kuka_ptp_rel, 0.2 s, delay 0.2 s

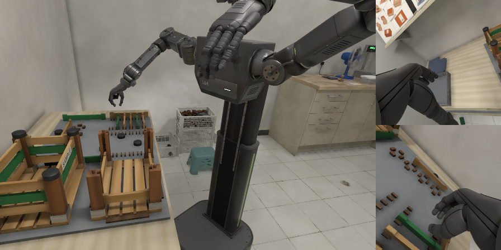R joints 67 116 -104 120 40 -29 65, 298 -537 144, 0 0 -100, 89 -46 -1, 17, tips 12 25 104, 20 54 105, 5 54 105, -8 34 56, -18 33 50. L joints -14 127 34 107 107 -63 39, 490 287 500, 0 0 -100, -100 0 0, 81, tips 13 10 103, 18 -89 104, 3 -90 105, -11 -90 102, -24 -88 86. Torso joints 836. Base. Camera 813 531 570, -64 -64 -42, -72 69 7

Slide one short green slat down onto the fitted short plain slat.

R: PTP_REL {A1 1.98, A2 -0.86, A3 -2.96, A4 -0.83, A5 -3.48, A6 0.02, A7 3.03}
R: GRIP(16.8)
L: PTP_REL {A1 0.08, A2 -0.08, A3 -0.03, A4 0.06, A5 -0.03, A6 -0.03, A7 0.00}
